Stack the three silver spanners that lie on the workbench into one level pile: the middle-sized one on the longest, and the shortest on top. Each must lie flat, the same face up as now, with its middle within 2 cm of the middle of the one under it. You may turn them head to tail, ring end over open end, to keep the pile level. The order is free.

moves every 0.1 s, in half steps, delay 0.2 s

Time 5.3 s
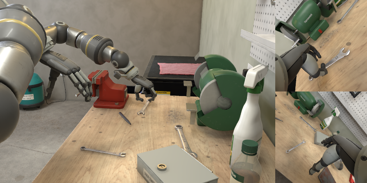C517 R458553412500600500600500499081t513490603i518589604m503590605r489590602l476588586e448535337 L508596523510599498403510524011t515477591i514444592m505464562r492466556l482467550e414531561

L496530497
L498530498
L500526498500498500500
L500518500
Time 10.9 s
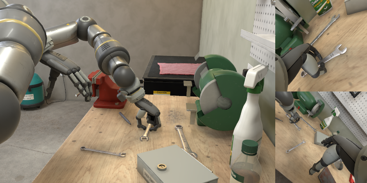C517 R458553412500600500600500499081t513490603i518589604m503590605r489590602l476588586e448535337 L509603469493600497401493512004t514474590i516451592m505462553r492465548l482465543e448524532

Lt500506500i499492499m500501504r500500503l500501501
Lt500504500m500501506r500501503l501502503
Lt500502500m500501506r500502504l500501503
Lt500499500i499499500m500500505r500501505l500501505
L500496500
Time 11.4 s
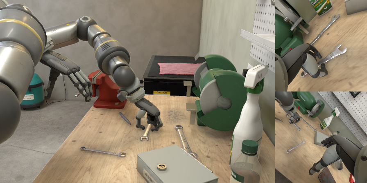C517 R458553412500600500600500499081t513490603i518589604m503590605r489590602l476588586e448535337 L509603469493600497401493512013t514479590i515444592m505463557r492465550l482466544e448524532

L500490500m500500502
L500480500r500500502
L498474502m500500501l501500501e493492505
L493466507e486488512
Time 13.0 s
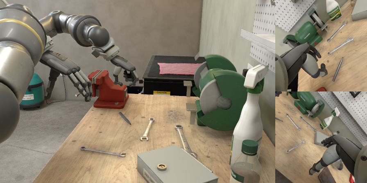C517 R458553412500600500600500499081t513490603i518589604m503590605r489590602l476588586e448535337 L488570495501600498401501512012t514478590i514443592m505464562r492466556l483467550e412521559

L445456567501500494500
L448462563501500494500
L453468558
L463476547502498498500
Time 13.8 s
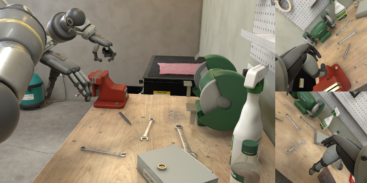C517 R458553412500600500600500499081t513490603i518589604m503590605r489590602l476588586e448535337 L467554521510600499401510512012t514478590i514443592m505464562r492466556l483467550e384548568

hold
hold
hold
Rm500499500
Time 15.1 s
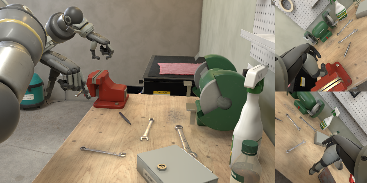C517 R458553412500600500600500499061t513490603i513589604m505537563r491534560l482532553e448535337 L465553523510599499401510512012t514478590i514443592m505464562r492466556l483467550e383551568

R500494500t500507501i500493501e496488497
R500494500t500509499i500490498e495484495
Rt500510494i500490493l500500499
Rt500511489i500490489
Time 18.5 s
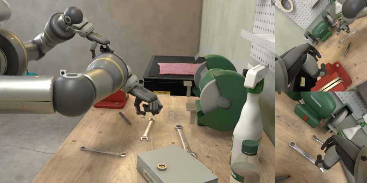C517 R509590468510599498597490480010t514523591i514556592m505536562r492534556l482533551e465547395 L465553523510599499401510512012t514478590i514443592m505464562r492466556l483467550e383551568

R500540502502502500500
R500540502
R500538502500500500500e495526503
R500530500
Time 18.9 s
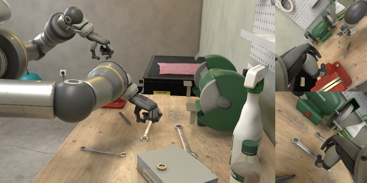C517 R509596468510599498597490480010t514523591i514556592m505536562r492534556l482533551e464551396 L465553523510599499401510512012t514478590i514443592m505464562r492466556l483467550e383551568

R500522500
R500514500
R500508502
R500506500
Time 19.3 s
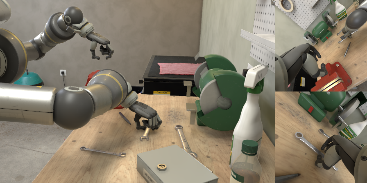C517 R509603468510599498597490480010t514523591i514556592m505536562r492534556l482533551e464555396 L465553523510599499401510512012t514478590i514443592m505464562r492466556l483467550e383551568

R500506500
Rt501501501i500498500
Rt501504501i500495500
hold
Ri501495500
Ri501495500
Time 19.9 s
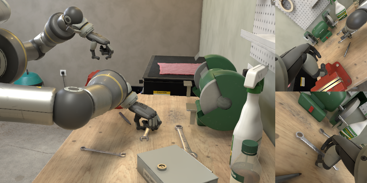C517 R509604469510599498597490480008t514525590i515554592m505536562r492534556l482533551e463555396 L465553523510599499401510512012t514478590i514443592m505464562r492466556l483467550e383551568

Ri500497500
Rt500499500i500498499r500500499l500500499
Rt501502499i501496497m500500498r500500498l501500498
Rm500500497r500500497
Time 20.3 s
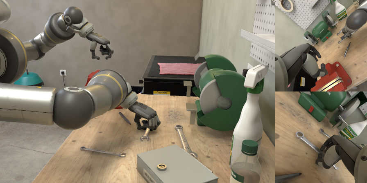C517 R509604469510599498597490480003t514527590i515550592m505536562r492534556l482533551e463555396 L465553523510599499401510512012t514478590i514443592m505464562r492466556l483467550e383551568

R500500498t501504499i501495498l501500498
R500492500i500496499m500500497r500500498l501500498
R500484500m500500497r500500498l500500498
R500478500t501504499r500500498l500500498
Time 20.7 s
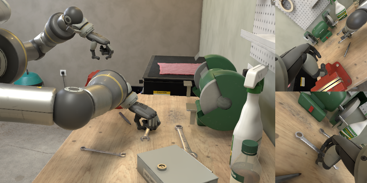C517 R509604469510599498597490480003t514527589i516549591m506536560r492534553l482533549e464555396 L465553523510599499401510512012t514478590i514443592m505464562r492466556l483467550e383551568

R500478500t501505498i501496498m500500497r500500498l500500498
R500482500
R500488500
R500494500t500505498i501495498m500501499r500501499l500501499
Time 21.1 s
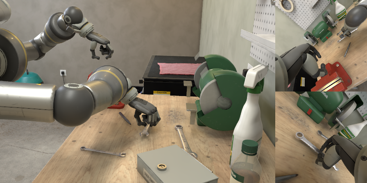C517 R509599469510599498597490480003t515527590i515548592m506536556r492533551l482533546e464553396 L465553523510599499401510512012t514478590i514443592m505464562r492466556l483467550e383551568

hold
hold
R498500490
R495500477m500500499r500501499l500501499
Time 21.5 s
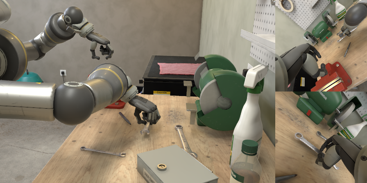C517 R509598469510599498597490480003t515527590i516548592m506537555r492534550l482534545e464552396 L465553523510599499401510512012t514478590i514443592m505464562r492466556l483467550e383551568

R496498459
R498494447500498500500
R506486434502494502500r500501499l500500499
R519474430503488505500
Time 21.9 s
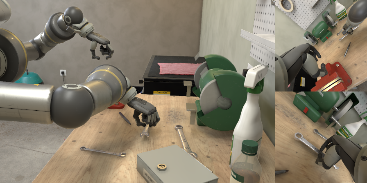C517 R509598462510599498597490480003t514527590i516548592m506537554r492535549l482535544e464552391 L465553523510599499401510512012t514478590i514443592m505464562r492466556l483467550e383551568

R543460442505484507500
R565452461505480507500
R578462479503480507500
R583480488503482507500
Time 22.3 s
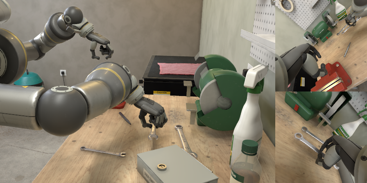C517 R515591449507600502599494489003t514527590i516548592m506537554r492536548l482535543e464549376 L465553523510599499401510512012t514478590i514443592m505464562r492466556l483467550e382551568

R574506493503484507500
R562524493503486505500
R541534494502490502500
R527534492502494500500
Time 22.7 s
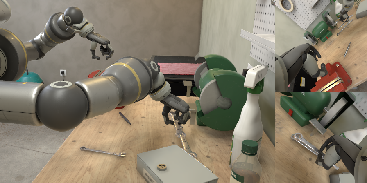C517 R531589447501600505600499502003t514527590i516548592m506537554r492536548l482535543e464546376 L465553523510599499401510512012t514478590i514443592m505464562r492466556l483467550e383551568

R515526492
R509516493
R505508497
R502504500
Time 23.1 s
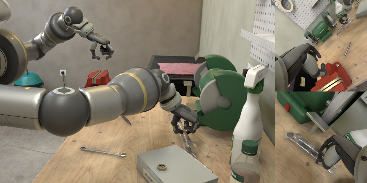C517 R537595445500600506600500507003t514527590i516548592m506537554r492536548l482535543e464550378 L465553523510599499401510512012t514478590i514443592m505464562r492466556l483467550e383551568

hold
hold
hold
R498504500500502498500
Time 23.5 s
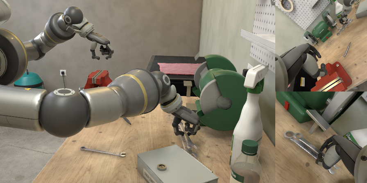C517 R537596445500600506600499506003t514527590i516548592m506537554r492536548l482535543e464551378 L465553523510599499401510512012t514478590i514443592m505464562r492466556l483467550e383551568

R498508500500504498500
R498510500499504496500
R498512502499506496500
R498516500501506496500
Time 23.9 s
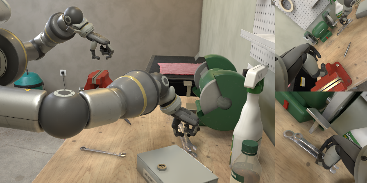C517 R537597445502600506600498505003t514527590i516548592m506537554r492536548l482535543e464551378 L465553523510599499401510512012t514478590i514443592m505464562r492466556l483467550e383551568

R500516500
R500514500
R500510500
hold
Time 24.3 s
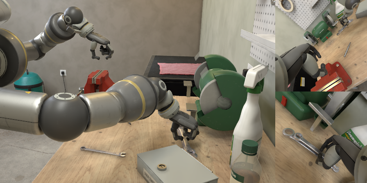C517 R537601445504600506600496501003t514527590i516548592m506537554r492536548l482535543e464553378 L465553523510599499401510512012t514478590i514443592m505464562r492466556l483467550e383551568

R500502500
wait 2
Rt501502499i500497499
Rt500500501i500499500
Rt500499500i500501500
Rt500499500
Rt500499500i500502500
Rt500498500
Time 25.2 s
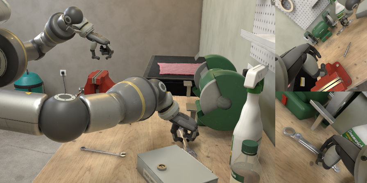C517 R537601445504600506600496502004t514526590i516549592m506537554r492536548l482535543e464554378 L465553523510599499401510512012t514478590i514443592m505464562r492466556l483467550e383551568

Rt500494501i500506500
Rt500493500i499509499m500499504r500498502l500499503
Rt500496500i499506499m500499506r500498503
Rt500501500m500499506r500499506l501498503
R500496500t500502500m500500505r500500504l501498503
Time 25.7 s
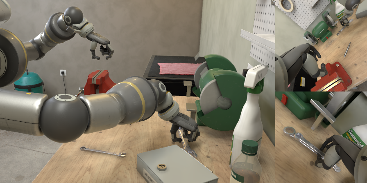C517 R537602445504600506600496502012t514521591i515555592m506537554r492535548l482535544e464554378 L465553523510599499401510512012t514478590i514443592m505464562r492466556l483467550e383551568

R500492500r500500503
R500486500r500500502
R500478500l500500501
R494476497498504500500t500501500i500499500l500501502e501494496
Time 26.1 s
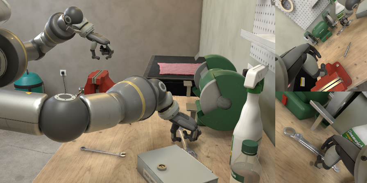C517 R537601445504600506600496502012t514522590i515557591m506536561r492534554l482532548e464553378 L465553523510599499401510512012t514478590i514443592m505464562r492466556l483467550e383551568

R484480496498512500500t500502499i500497499l500501501
R475484494500520498500t500501500i500499500m500500501l500501501
R467480491500526498500
R461482488498530500500t500503499i500497499m500500499r500500499l500500499
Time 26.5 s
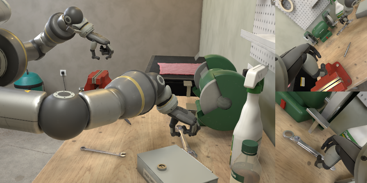C517 R535596445505600505600495498011t514522590i515556591m506536562r492534555l482533550e464552377 L465553523510599499401510512012t514478590i514443592m505464562r492466556l483467550e383551568

R459484490498534500500t500500501i500500501m499500500r500500501l500500501
R457488491498536500500t500502500i500498500m500500499r499500500l501500500
R459490492498534500500t500500501i500500501m500500501r500500501l500500501
R461490490498534500500
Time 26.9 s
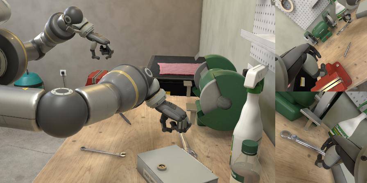C517 R527592442507600503597494476008t514524590i515554591m505536562r492534555l482533549e464550376 L465553523510599499401510512012t514478590i514443592m505464562r492466556l483467550e383551568

R463492490498536500500
R463492492498536500500e502484516
R463494492498536502500e502474516
R463494492498536502500e503470519
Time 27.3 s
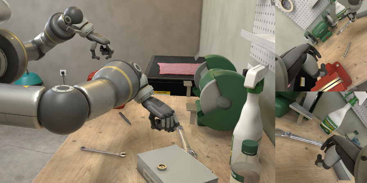C517 R519590440508600500587493451008t514524591i515555592m505536562r492534556l482533550e464549378 L465553523510599499401510512012t514478590i514443592m505464562r492466556l483467550e383551568

R465498493498536500500e503474519
R467498491498536500500e502476516
R465496493500536500500e499478518
R465496493500536502500e499478518
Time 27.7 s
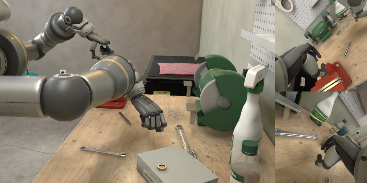C517 R511589438508600497570492429008t514524591i515555592m505536563r492534556l482533550e465543381 L465553523510599499401510512012t514478590i514443592m505464562r492466556l483467550e383551568

R465498493498536502500e499480518
R465502493498536502500e499476518
R465500491498536500500e498466516
R463498490498536500500e496464516
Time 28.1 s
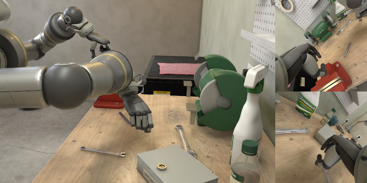C517 R503589437506600494549492413008t514524591i515555592m505536563r492534556l482533550e465538385 L465553523510599499401510512012t514478590i514443592m505464562r492466556l483467550e383551568

R463500492500536502500e496468516
R463504492500536502500e496474514
R461504492498536502500e497480510
R459506492498536502500e497484506
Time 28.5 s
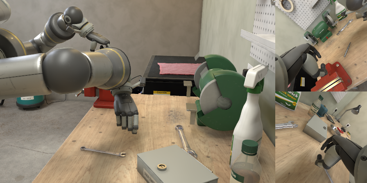C517 R496589435505600492527491404008t514524591i515555592m505536563r492534556l482533550e464531388 L465553523510599499401510512012t514478590i514443592m505464562r492466556l483467550e382551568

R457508491500536502500e498488502
R459512492500534502500e498488500
R461512490500530502500e498486500
R463516492500526502500e496484501
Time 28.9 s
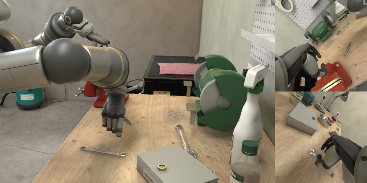C517 R486590433501600490497490401008t514524591i515555592m505536563r492534556l482533550e463528390 L465553523510599499401510512012t514478590i514443592m505464562r492466556l483467550e383551568

R467518493500520500500e495482503
R475516494500512500500e495482505
R482516495e497488506
R490512497e497492504
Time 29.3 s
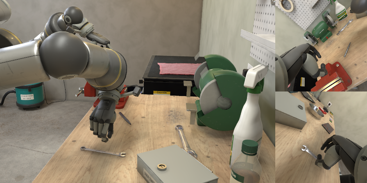C517 R477593431498600490477490403008t514524591i515555592m505536563r492534556l482533550e463524390 L465553523510599499401510512012t514478590i514443592m505464562r492466556l483467550e383551568

R494506499
R498502500
hold
hold
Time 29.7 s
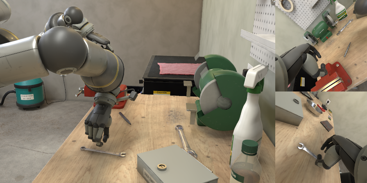C517 R475596430498599490475490404008t514524591i515555592m505536563r492534556l482533550e462522391 L465553523510599499401510512012t514478590i514443592m505464562r492466556l483467550e382551568

hold
R502510498
R504520499500496500500
R504528499500494500500
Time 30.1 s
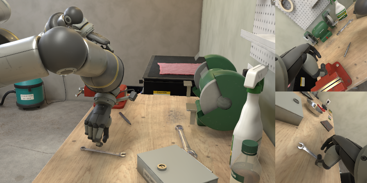C517 R475596430498599490476490404008t514524591i515555592m505536563r492534556l482533550e462522391 L465553523510599499401510512012t514478590i514443592m505464562r492466556l483467550e382551568

R504530499500494500500
R502526498
R502520498
hold
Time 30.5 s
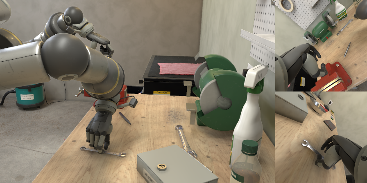C517 R476602430498599490479490403008t514524591i515555592m505536563r492534556l482533550e463526391 L465553523510599499401510512012t514478590i514443592m505464562r492466556l483467550e382551568

hold
Rt501500501i500498500
Rt501504501i501495500
hold
Ri501495500
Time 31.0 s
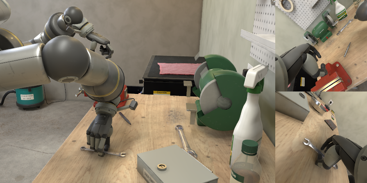C517 R476604430498600490479490403008t514525590i515554592m505536563r492534556l482533550e463527392 L465553523510599499401510512012t514478590i514443592m505464562r492466556l483467550e382551568

R498504498i500495500
Ri500495500
Rt500497500i500499499
Rt500500499i501497498m500500498r500500498l500500498
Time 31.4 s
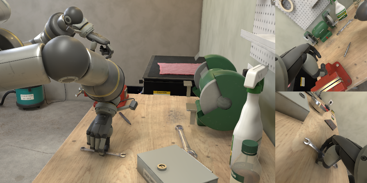C517 R476604430498600490479490403001t515528590i516549592m505536563r492534556l482533550e463527392 L465553523510599499401510512012t514478590i514443592m505464562r492466556l483467550e382551568

Rt500502499m500500497l501500498
R500498500t500503499i500496498r500500497
R500490500t500503500m500500497l501500498 L500500500
R500482500t500504499m500500497r500500498
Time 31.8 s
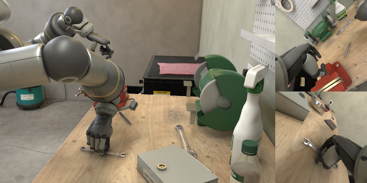C517 R476604430498599490479490403001t515528589i516547591m505536560r492534554l482533549e463527392 L465553523510599499401510512012t514478590i514443592m505464562r492466556l483467550e382551568

R500478500i501496499r500500498l500500498
R500480500t501505498m500500497r500500498l500500498
R500484500r499500498
R500490500m500500498r499500498l500501498
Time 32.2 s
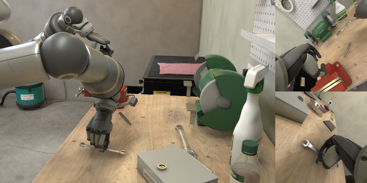C517 R476600430498599490479490403001t514528590i516546592m506536557r492534552l483533547e463525391 L465553523510599499401510512012t514478590i514443592m505464562r492466556l483467550e382551568

R500494500
hold
Ri500495498m500501499r500501499l500501499
hold
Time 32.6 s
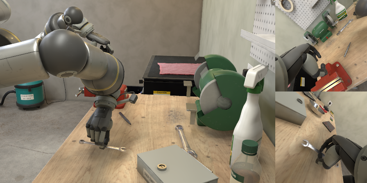C517 R476598430498599490479490403001t515528590i516546592m506536555r491534549l482534545e462524391 L465553523510599499401510512012t514478590i514443592m505464562r492466556l483467550e382551568

hold
R506498501500498500500
R512494504500492500500
R519490505500486498500
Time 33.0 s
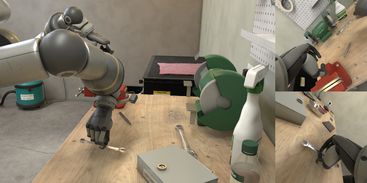C517 R476598430498599490479490403001t515528590i515546592m506537554r491535549l482535544e462524391 L465553523510599499401510512012t514478590i514443592m505464562r492466556l483467550e382551568

R525488506500482498500
R531488507500478498500
R535488509502472498500
R539488510502468498500
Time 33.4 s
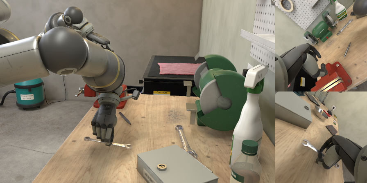C517 R481596431500600490490490401001t515528590i515546592m506537554r491535549l482535544e462523392 L465553523510599499401510512012t514478590i514443592m505464562r492466556l483467550e382551568

R539490510502466498500
R539492508502464498500
R537492508502464498500
R535492507502466498500
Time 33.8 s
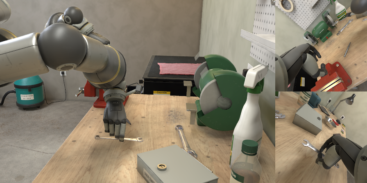C517 R489594433503600492514492401001t515528590i515546592m506537554r491535549l482535544e461521392 L465553523510599499401510512012t514478590i514443592m505464562r492466556l483467550e382551568

R535494509502466498500e496486497
R535496509502464498500
R533496509502464498500
R533496507502466500500
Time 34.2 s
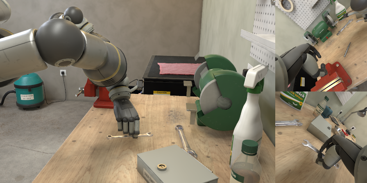C517 R497592435506600495540493408001t515528590i515546592m506537554r491535549l482535544e461518391 L465553523510599499401510512012t514478590i514443592m505464562r492466556l483467550e382551568

R533496507502466500500
R533496507502464498500e504508476
R533496509504464499500e505518468
R535498509504466501500e504516472
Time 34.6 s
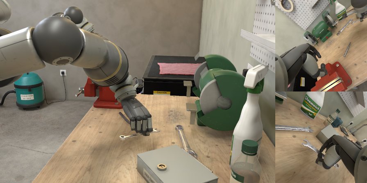C517 R505591437507600498562494422001t515528590i515546592m506537554r491535549l482535544e461517389 L465553523510599499401510512012t514478590i514443592m505464562r492466556l483467550e383551568

R535496507502466500500
R535500507502464500500
R535498509502464500500
R535500509504466501500
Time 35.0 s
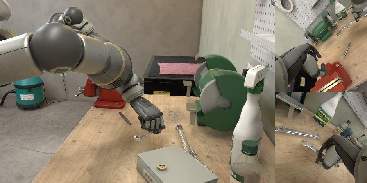C517 R512591439507600502581495441001t515528590i515546592m506537554r491535549l482535544e461520383 L465553523510599499401510512012t514478590i514443592m505464562r492466556l483467550e383551568

R537500510504466501500
R539500510502464500500
R539502510502464500500
R541502510504466501500
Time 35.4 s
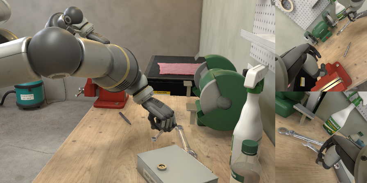C517 R520591441505600505593497465001t515528590i515546592m506537554r491535549l482535544e462522380 L465553523510599499401510512012t514478590i514443592m505464562r492466556l483467550e383551568

R541504510504470501500
R537506512502472500500
R533508511500476502500
R531508509500482500500
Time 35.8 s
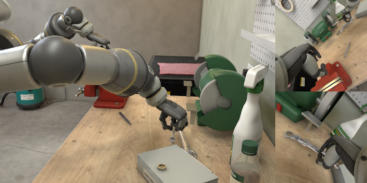C517 R529592443503600508599498488001t515528590i515546592m506537554r491535549l482535544e462525378 L465553523510599499401510512012t514478590i514443592m505464562r492466556l483467550e383551568

R529510508502488500500
R521508505502494500500t500504499i501495497r500501499
R514508504
R508504503
